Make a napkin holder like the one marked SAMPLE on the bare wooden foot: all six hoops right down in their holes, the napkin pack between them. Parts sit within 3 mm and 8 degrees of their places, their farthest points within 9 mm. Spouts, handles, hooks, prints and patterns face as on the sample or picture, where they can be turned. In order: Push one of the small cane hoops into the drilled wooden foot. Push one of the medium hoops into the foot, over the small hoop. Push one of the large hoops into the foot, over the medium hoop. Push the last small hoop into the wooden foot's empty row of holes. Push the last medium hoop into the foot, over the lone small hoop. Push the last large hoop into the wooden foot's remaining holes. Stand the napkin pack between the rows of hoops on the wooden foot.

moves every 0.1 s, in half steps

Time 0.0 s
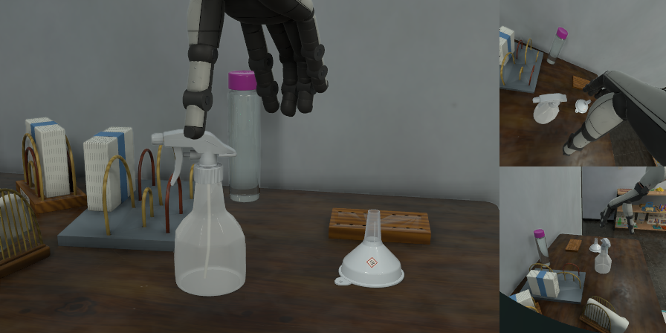C515 R498537447500600500557500582136t521485675i530648677m506649678r482650673l460647646e419450339

hold
Ri499500500m500497500
Ri497500500m500473498r500485502l500497502
Ri494500500m501438479r501441491l502469509
Ri493500499m502426446r502418458l509424494
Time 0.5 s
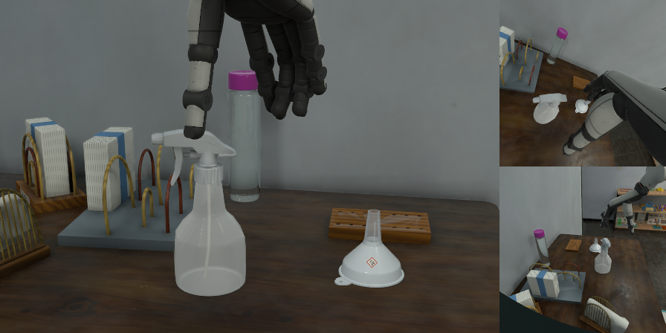C515 R498537447500600500557500582125t521485675i526649677m506613672r482622673l461636651e419450339

Rm503449441r503434425l510416453
Rm502480461r502473443l505453435
Rm501496486r501495474l502490452
R500500500m500499491r501500496l500501485
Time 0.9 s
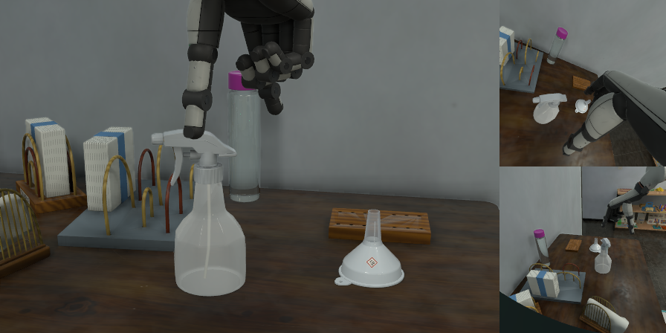C515 R498537447500600500557500582097t521484675i522643678m509562612r485557601l469555591e419450339

Ri500501500m500500493r501500493l501500494
R500494500t500506501i500496500r500501494
R500486500500502500500t500511501i500490500
R495482510500506500500t500513501i500488500
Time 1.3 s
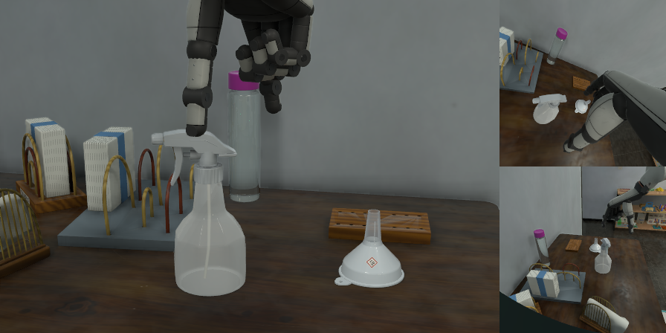C515 R498536448500600500558500582087t522491676i522637678m509562605r486557594l470555585e419450339

R486484525498512500500t500513500i500489500
R483490533496516502500t500512500i500488500
R481498536496516502500t500512500i500489500
R481504538498516500500t500512500i500489500
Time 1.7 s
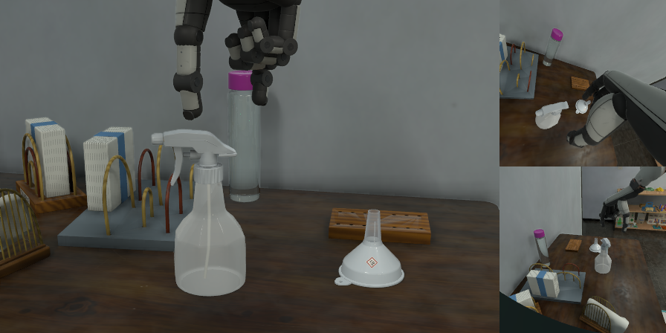C515 R494534454499600498566502575062t522508677i522621678m509562605r486557594l470555585e423450341

R481506536498518500500t500511500i500488500
R481508536498518502500t500510500i500488500
R481508536498518502500t500510500i500488500
R481508536498516500500t500510500i500488500
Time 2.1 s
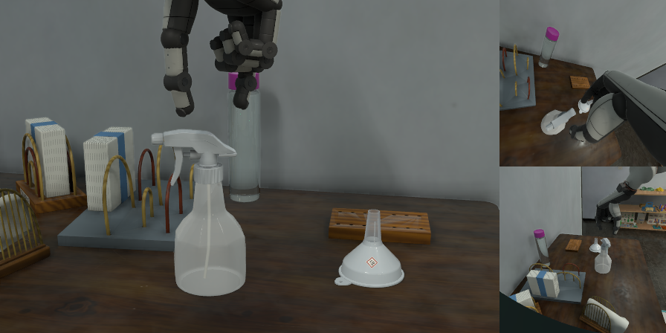C515 R490535462498600496576504565041t522522677i522606678m509562605r486557594l470555585e428449347

R481508534496516500500t500510500i500488500
R481508534496516502500t500510500i500487500
R481508536498518502500t500510500i500487500
R481508536498518500500t500511500i500494500
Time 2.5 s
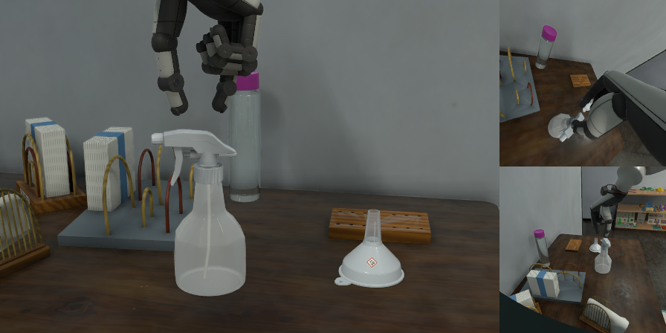C515 R486537470496600494584506554020t522534677i522589679m509562605r486557594l470555585e431448356

R481508536496516500500t500511500i500495500
R481508536496516500500t500511500
R483508533498516500500t500503499i501492498m500500499r500500499l500500499
R483508533498516500500t501513495i503483494m500500496r500500496l500501497
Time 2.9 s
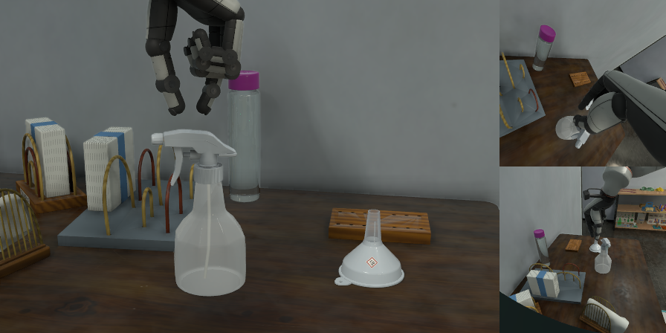C515 R482539478496600492590507542004t522547677i523583678m509562605r486557594l470555585e433449366

R481506534496516500500t500501500i500499500m500500501r500500499l501500500
R481508536496518500500t500507499i500498499m500500499r500500499l500500499
R481508536496518500500t501511497i501493497m500500496r500501496l500501497
R481508534496516500500t500497502i499507502m500500501r500500501l500500501
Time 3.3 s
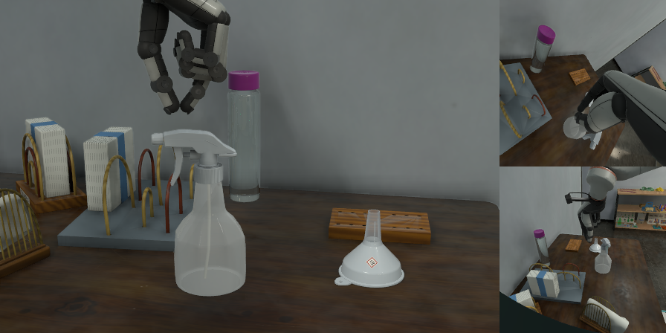C515 R477541486494599490595508529000t522556674i524574675m509562602r486557591l470556582e434452378

R483506533496516500500m500500503r500500503
R483506533498516500500t499494502r500500503
R481508534498516500500m500500501r500500501
R481508534496518500500
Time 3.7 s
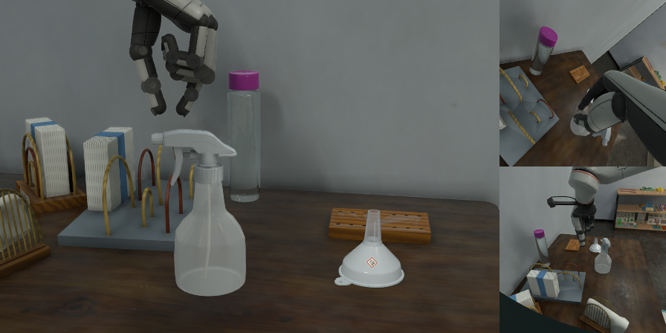C515 R473543494493599489598509517002t522549677i523584678m509562605r486557594l470556584e434456390

R483508533496518500500
R483508533496516500500
R483508533496516500500
R481510534496516500500
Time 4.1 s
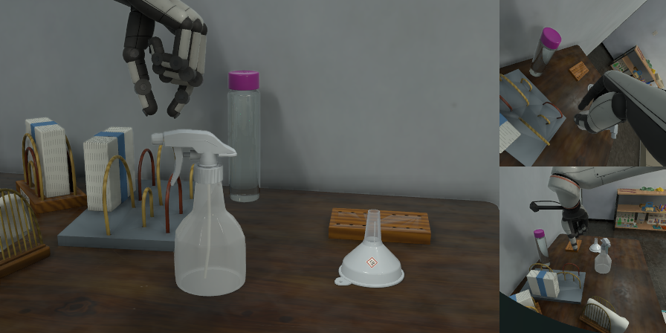C515 R469545502492599486600509503002t521549676i523584678m509562605r486557594l470556584e434463402

R482512531496516500500
R482518529496516498500
R482526527498516498500
R484534523498512500500
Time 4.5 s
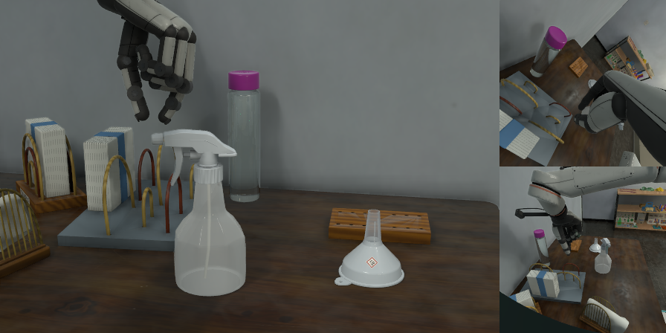C515 R464549509491598485599508490002t521549676i523584678m509562605r486557594l470556584e433473414

R489538515498508500500
R493540509498506500500
R494542502
R498536498
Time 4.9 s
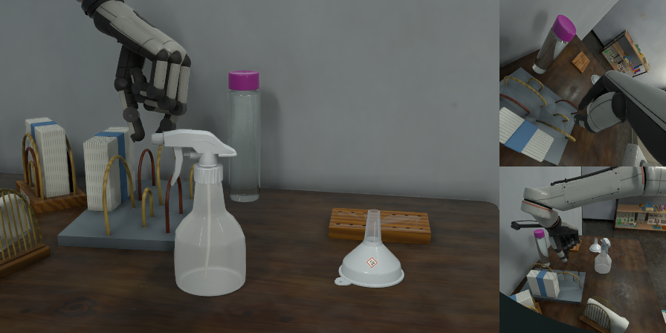C515 R462558512490598483599507485002t521549676i523584678m509562605r486557594l470556584e432479420

R500524496
R500512496502502500500
hold
hold
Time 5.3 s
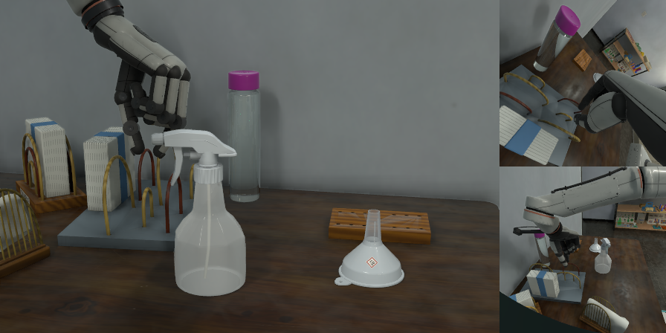C515 R462562512490598484598507484002t521549676i523584678m509562605r486557594l470556584e432479420

hold
hold
hold
R502496494
hold
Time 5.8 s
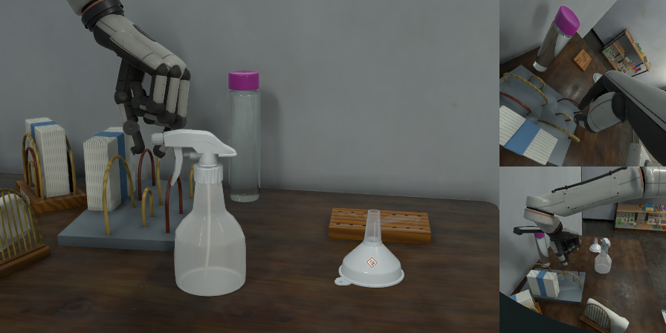C515 R462562511490598484598507484002t521549676i523584678m509562605r486557594l470556584e432479420

hold
R500498498
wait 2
R500504496
R500512496
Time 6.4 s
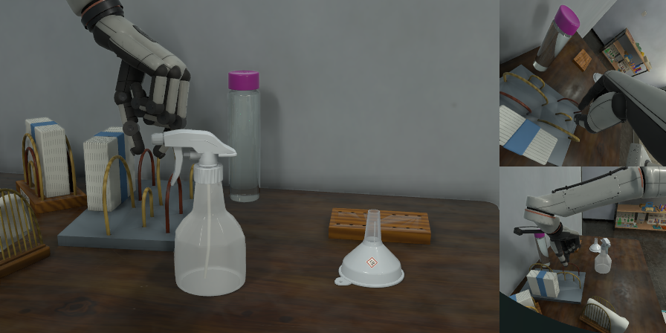C515 R462563511490598484598507484002t521549676i523584678m509562605r486557594l470556584e432478420

R498524496500498502500
R498532496
R498536494
R498534494
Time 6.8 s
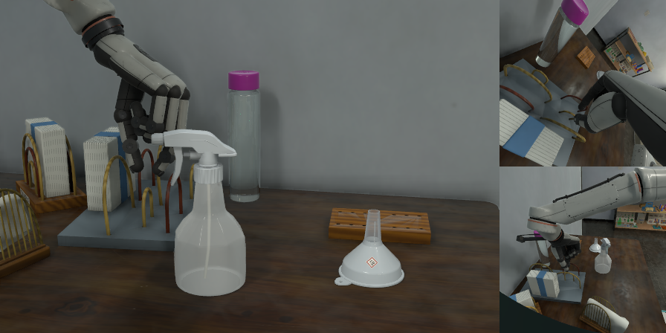C515 R461570511489598483599508485002t521549676i523584678m509562605r486557594l470556584e432479420

R498532494
R500530494
R500522496
R500512498
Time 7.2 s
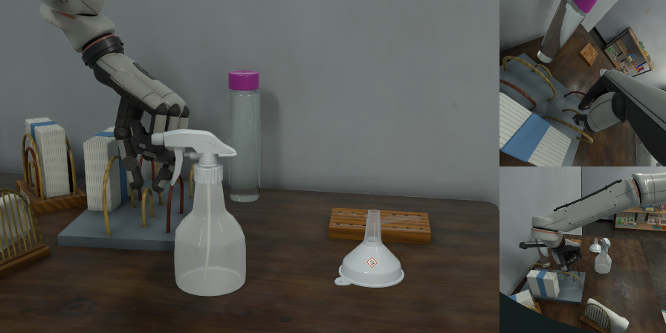C515 R461576510489598484599508485002t521549676i523584678m509562605r486557594l470556584e432480421

R500504496
R500500496
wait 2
R500500498t500503500i500496500
R500504498t500505500i500495500
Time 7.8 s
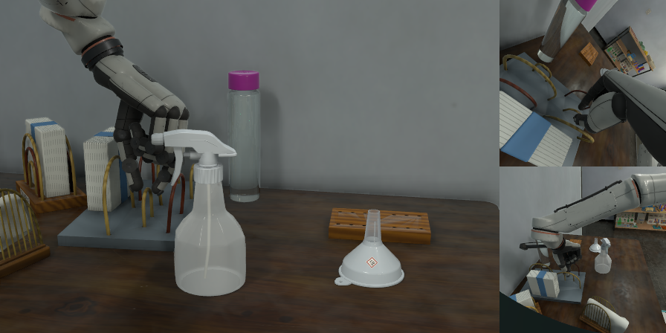C515 R461577510489598484599508485001t521550677i523583678m509562605r486557594l470556584e432480421

Rt500505500i501494500
Rt500504500i501494500
Rt500502500i501494500
Rt500504499i500496498m500500499r500500499
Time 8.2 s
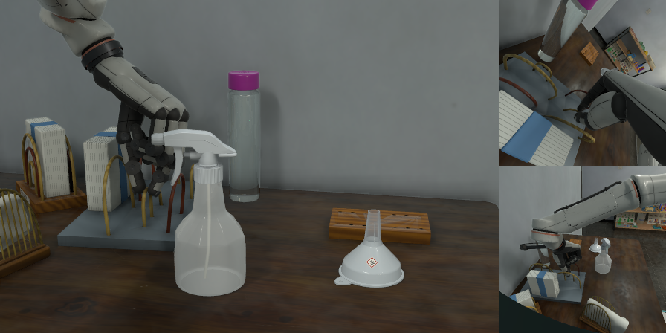C515 R461578510489598484599508485000t521553677i523577679m509562605r486557594l470556584e432481422

Rt501508497i501493496m500500496r500500496l501501497
Rt501512496i502490496m500499495l501501496
Rm500500495r500500496
Rm500500495r500500496l501501497
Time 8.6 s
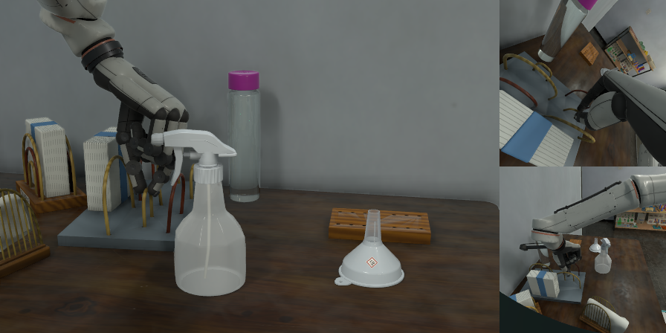C515 R461578510489598484599508485000t522555676i523577678m509561600r486557589l470557581e432481422

Rm500500496r500500496l501501497
R500490498500502500500i501489496m500500496r500501496l500501497
R502480498500506500500m500500496r500501496l500500497
R502468498500508500500m500500496r500501496l500501497
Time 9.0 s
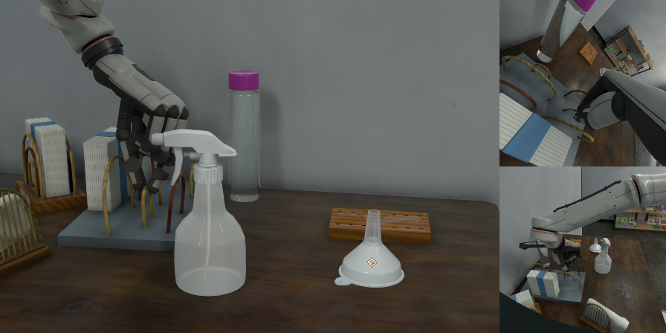C515 R461576510489598484598508483000t521555676i523576678m509562595r486558584l470558576e432481422

R502456498498508500500i502490496m500500496r499501496l500501497
R502440498
R504424498m500501497r499502498l500501498
R512410497502494500500
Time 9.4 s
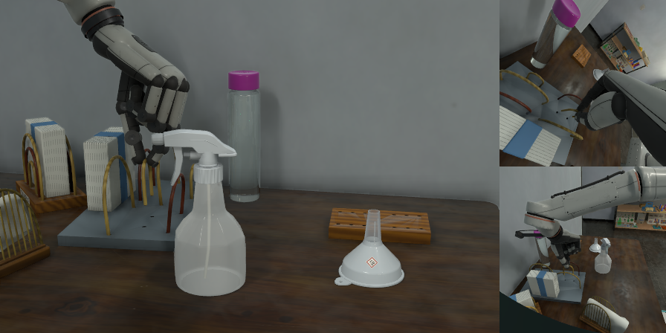C515 R461564510489598484598508479000t521555676i524576678m509562590r486559581l469559573e432479420

R526408498502488500500
R548436500502476500500m500501499r500502499
R568474503502468500500
R576500502504464500500
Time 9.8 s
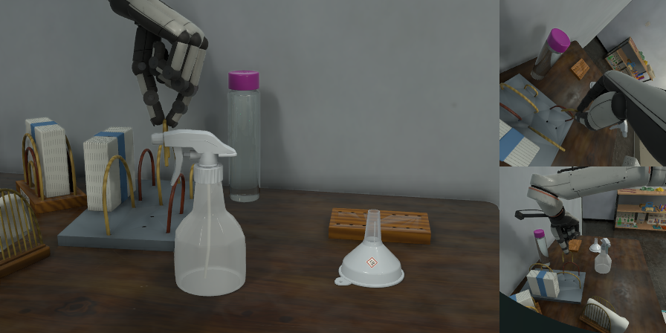C515 R471550511491598483600508496000t521555676i524576678m509564589r486561579l469560572e435474415

R576510502506464500500
R576514502506462500500
R576514502506462500500
R578514502506462498500
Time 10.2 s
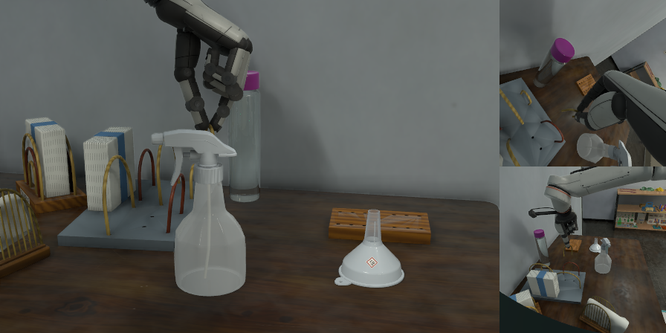C515 R488553512496599484597508524000t521555676i524576678m509564589r486561579l469560572e441469409

R576514502506464498500
R576516502504464498500t502511497
R576516502504462498500
R576514502504462498500
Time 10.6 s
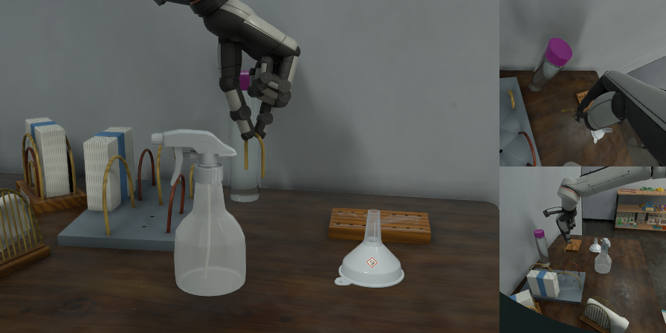C515 R505557513501599484586507550000t521555676i524576678m509564589r486561579l469560572e447468406

R576514502504464498500
R576514502504464498500
R576516502502462500500
R578516502502462500500
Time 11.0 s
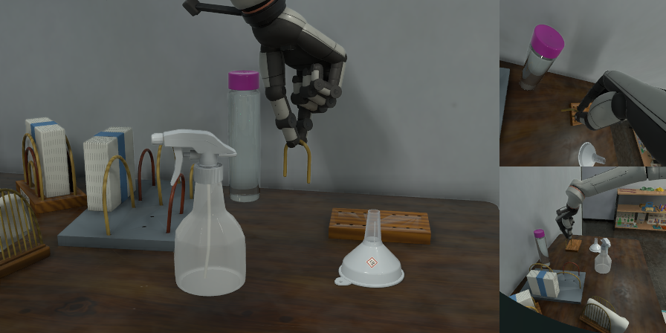C515 R522560514506599484569507572000t521555677i524577678m509564589r486561579l469560572e455470405

R581516504502464498500
R577514504502464498500
R579516504500462498500
R574518502500466498500
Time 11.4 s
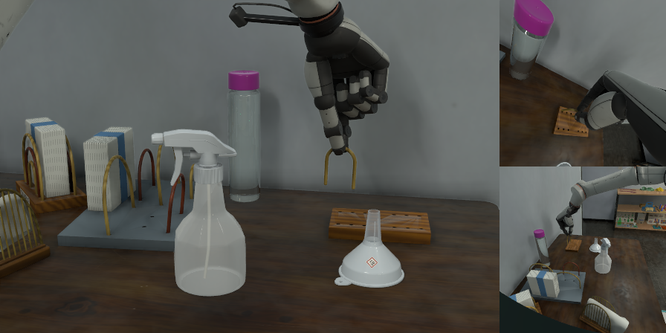C515 R539563515512598485546508589000t521555677i524577678m509564589r486561579l469560572e466477408

R570520503500468498500
R558524502500472500500
R544528501500478500500
R524526500502488500500
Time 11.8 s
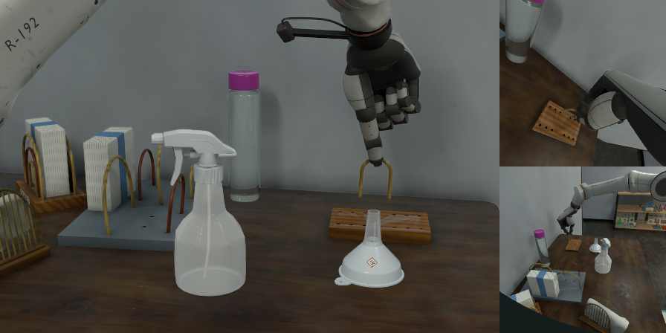C515 R552568516515598486526510596000t521555677i524577678m509564589r486561579l469560572e475487411

R510518499
R502510498
Rt503511496i501490497
hold
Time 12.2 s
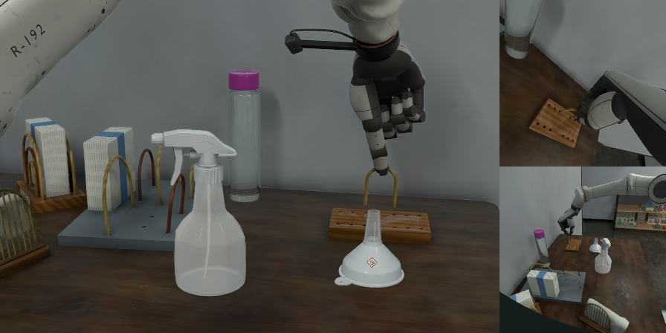C515 R553571516515598487525509597000t522555676i523577678m509564589r486561579l469560572e477488411

hold
hold
hold
R498498500
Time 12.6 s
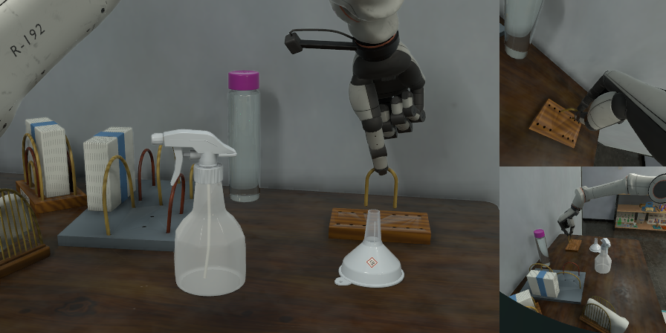C515 R553571516515598487525509597000t522556676i523577678m509564589r486561579l469560572e477488411

hold
hold
hold
R498500498500498498500
R498502496502496498500
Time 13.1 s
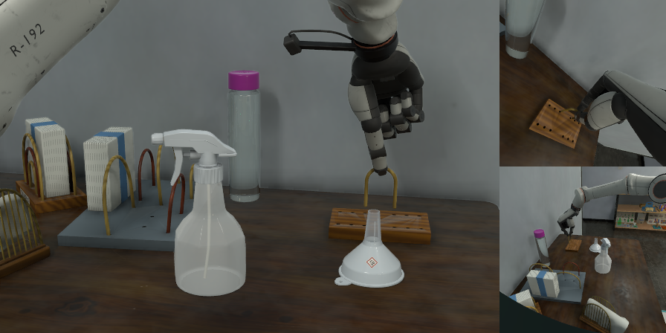C515 R553571516516598488524508597000t522556676i523577678m509564589r486561579l469560572e476488411

R498504496502494498500
R500504494502494498500
R498504496502494500500
R498500496502496500500
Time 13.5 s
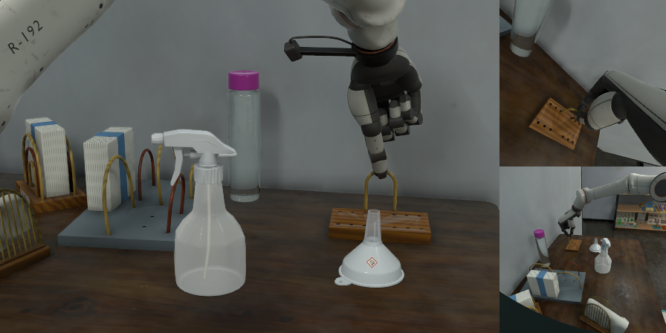C515 R553573516518598490520507598000t522556676i523577678m509564589r486561579l469560572e476487410

R498500496502498500500
hold
hold
Rt501510497i502489496
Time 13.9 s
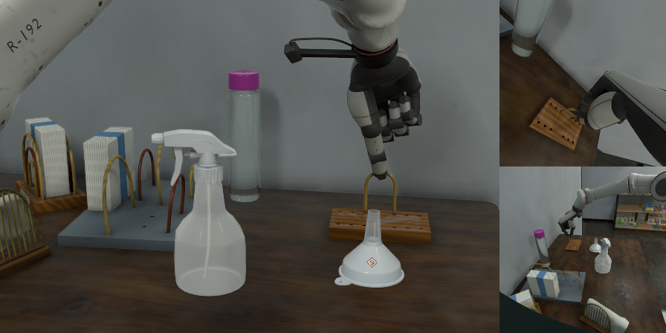C515 R553573516518598490519506598000t522556676i523577678m509564589r486561579l469560572e476486409

hold
R500500500500502500500
R502502500
R502504500
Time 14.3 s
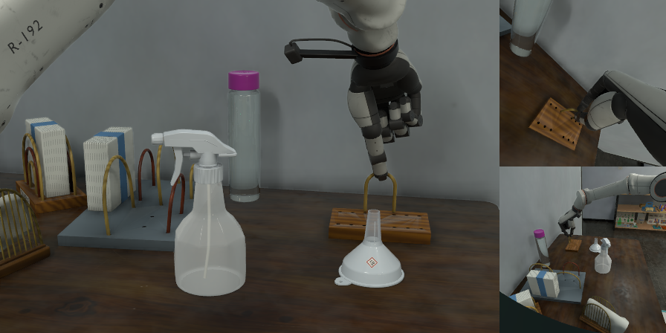C515 R553573516518598490520506598000t522555676i523577678m509564589r486561579l469560572e476487410

R500504498
R498508498
R498510498
hold
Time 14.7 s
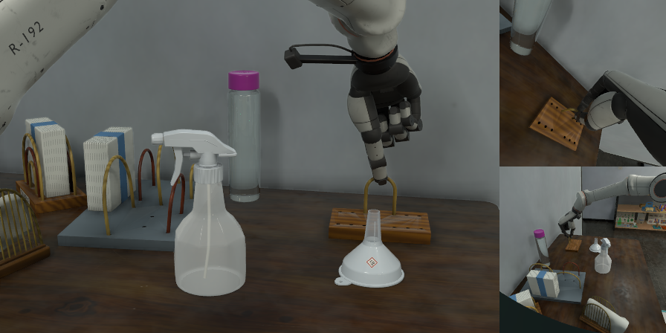C515 R553575516518598490520506598000t522555676i523577678m509564589r486561579l469560572e477487410

hold
hold
R500504498
R500510498
R500514498
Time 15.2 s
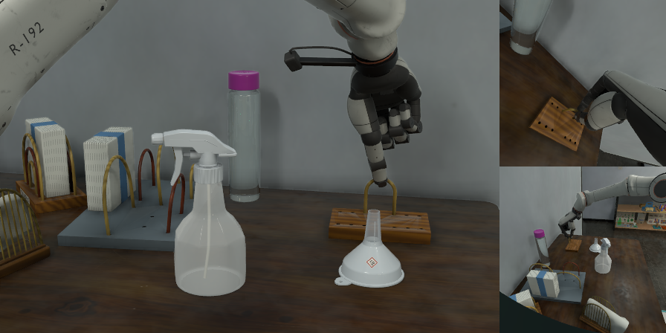C515 R553576516518598490520506598000t522555676i523577678m509564589r486561579l469560572e477487410

R500512498
hold
hold
Rt501508498i501492498
R500500496t500503499i500497499
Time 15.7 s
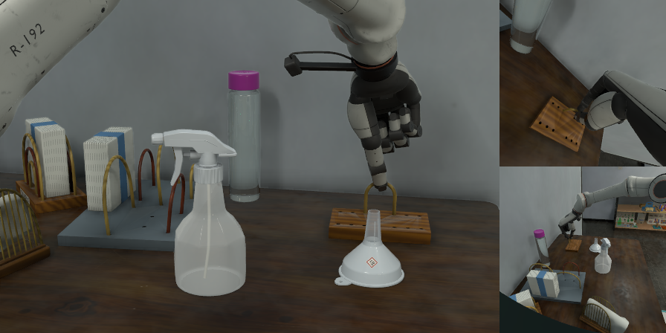C515 R553577516518598490520506598000t522555676i523577679m509564589r486561579l469560572e477488410

Rt500499500i500501500
R500498498t500499500
R498490498t500498500i500502500
R496480498502502500500t500498500i500502500
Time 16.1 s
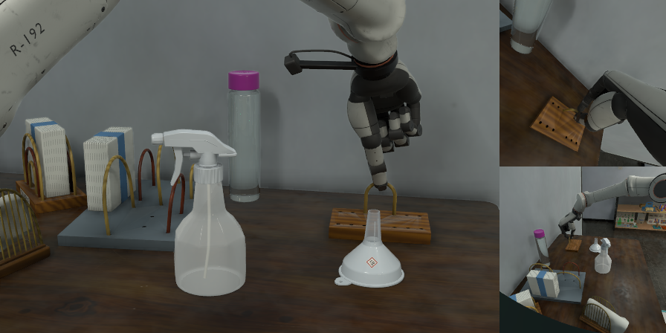C515 R553577516518598490520506598000t522553677i523579678m509564589r486561579l469560572e477488410

R486468499502506500500t500496500i499506500m500499502r500499502l500499502
R474462500502510502500t500497500m500500503l500500504
R458468497504520502500m500498510r500497508l500499505
R445482492504530502500t500499500m500499506r500498505l501497508
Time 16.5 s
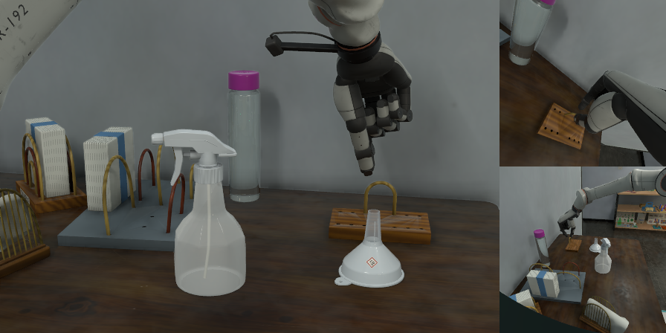C515 R546570515515598491532504595002t521549676i522584678m509562596r486558585l468558577e472481408

R437488491506534502500m500499509r500496506
R435486493506536502500m499500508r500498505l501499503
R433484493504536502500l501500502
R435486493502536502500m500500503r500500503l501500502
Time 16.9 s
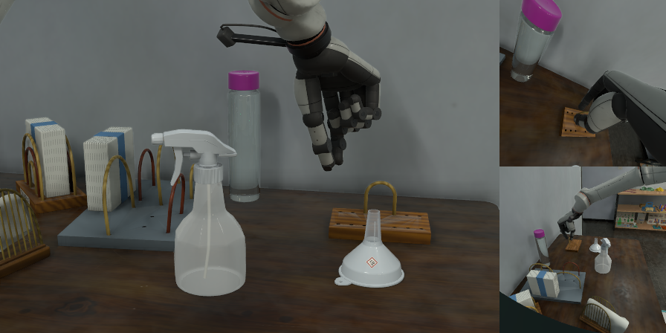C515 R532568514512599492556500583003t521549676i522584678m509562605r486556591l470556583e462472404

R435488491502536502500r500501502
R433486491502538502500r500501502l500499501
R433486491502538502500
R435488491500536502500
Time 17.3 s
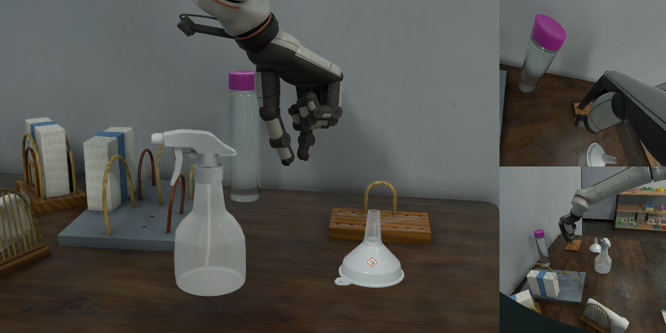C515 R517565513507599493577499564003t521549676i522584678m509562605r486557593l469555584e453467403

R435488491500536504500
R435486491500536504500
R433486491500538504500
R435488491498538504500
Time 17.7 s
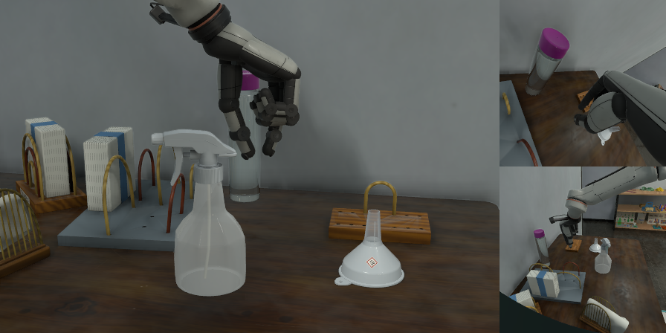C515 R503563511503600494592500540003t521549676i522584678m509562605r486557593l469555584e446465403

R435488491498536504500
R433488491498536504500
R435488491498538504500
R435488491496538504500
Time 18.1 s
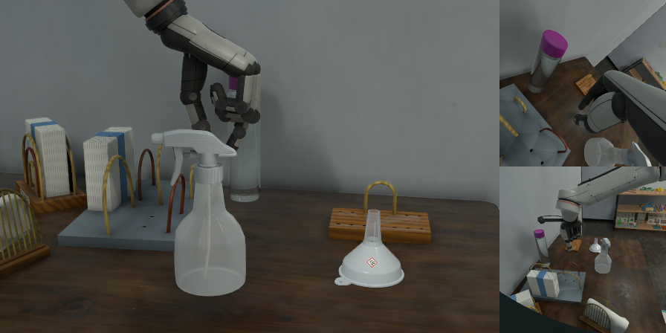C515 R488560510499600495599502513003t521549676i522584678m509562605r486557593l469555584e440466405

R437490493496534504500
R439494493496532504500
R449504492496528504500
R461510493496522504500
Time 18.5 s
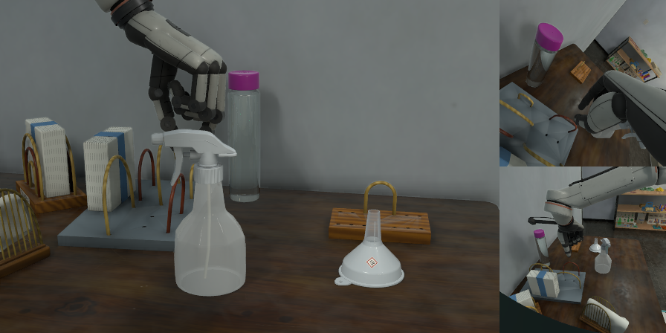C515 R476560509495600494599504490003t521549676i522584678m509562605r486557593l469555584e436469410

R475516494498514504500
R490516497
R498510496
hold
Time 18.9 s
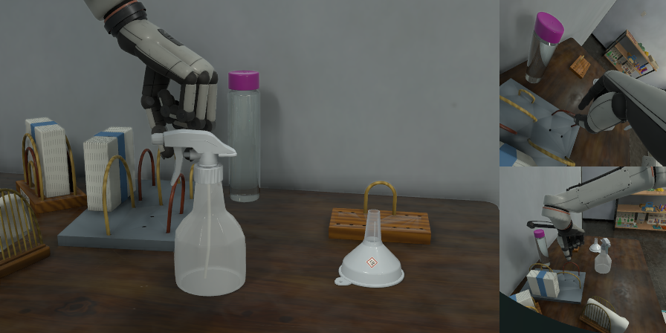C515 R474563508494600494599505486003t521549677i522584678m509562605r486557593l469555584e435471412

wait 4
R502498496
hold
hold
hold
R502504498
R502514498500502502500
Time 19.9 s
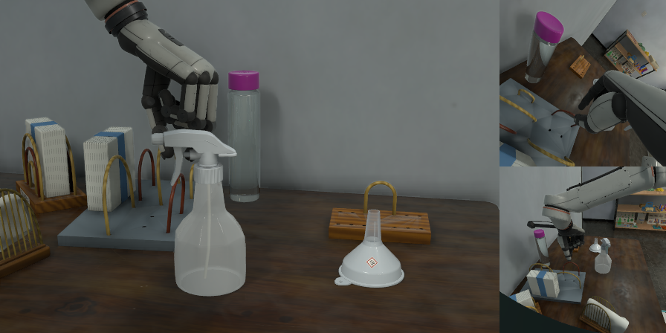C515 R474563508494600494599505486003t521549677i522584678m509562605r486557593l469555584e436471412

R500526496
R500532496
R500528496
R500518496
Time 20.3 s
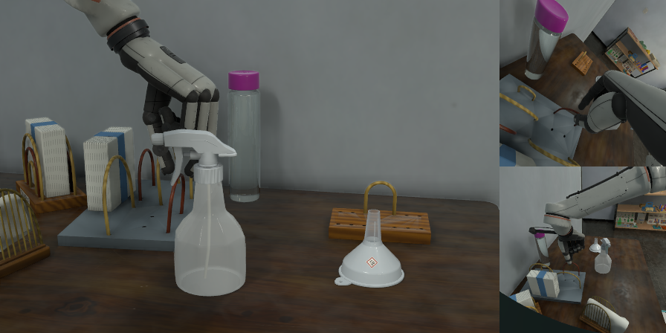C515 R474570508493600494599506485003t521549676i522584678m509562605r486557593l469555584e436472414

R500506496500500500500
hold
hold
R502500498t500502500i500496500
R502504500t500505500i501494500
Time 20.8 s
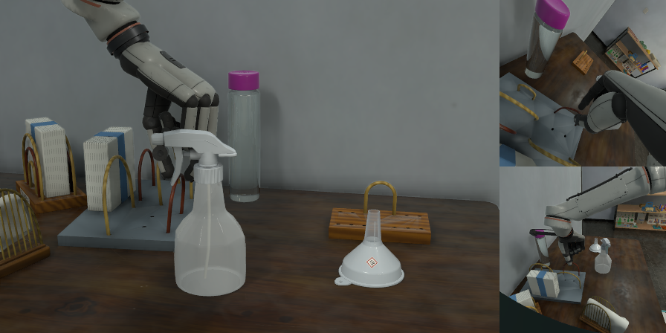C515 R474571508493600494599506485002t521549677i522584679m509562605r486557593l469555584e436473414

Ri501494500
Rt500504500i501494500
Rt500502500i501494500
Rt500503499i500495498m500500499
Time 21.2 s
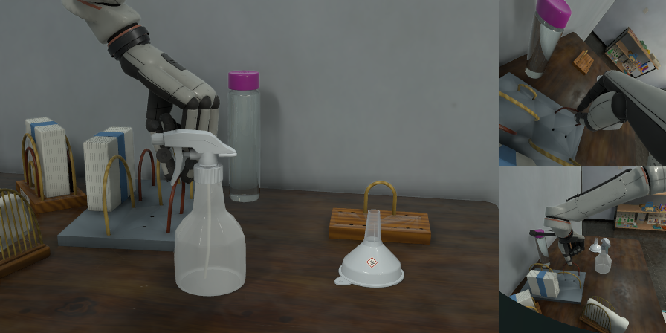C515 R474572508493600494599506485000t521553677i523577679m509562605r486557593l469555584e436473414

R500498496t501508497i501492496m500500496r500501497l501501497
Rt501512496i501491496m500499495r500500496l501501496
Rm500500495r500500496
Ri502489497m500500495r500500496l501501496
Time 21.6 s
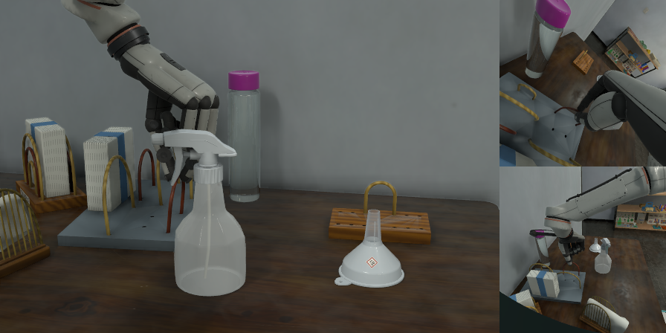C515 R474572508493600494599506485000t521555676i523577678m509561600r486557590l470556581e436473414

Ri502489496m500500496r500500496
R498494498500502498500m500500496r500501496l501501497
R496490498500502496500m500500496r500501496l500501497
R492486499499502492500m500500496r500501496l500501497
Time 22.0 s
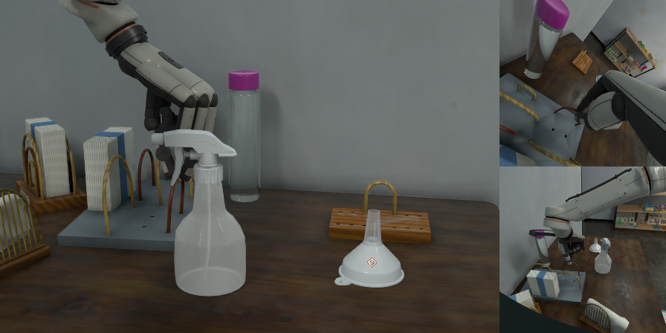C515 R474571508494600494599505484000t521554676i523576678m509562594r486558584l470558576e436473414

R490482501499504490500m500501496r499501496l500501497
R490480501497506488500
R494478498497504490500m500502498r499502498l500501498
R504470498500498494500
